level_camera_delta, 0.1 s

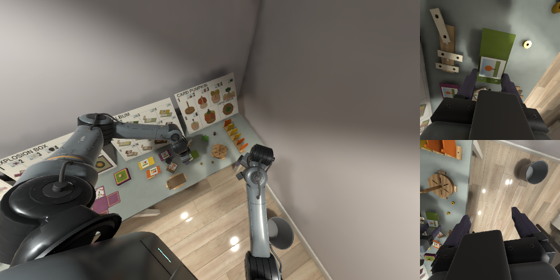R 183 697 180, 0 100 0, 79 0 -62, 94. L -157 874 297, 0 100 0, 51 0 -86, 55. Base. Camera 923, 0 90 44, 100 0 0

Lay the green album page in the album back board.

R500500500 L479486464500501500490 B500500500
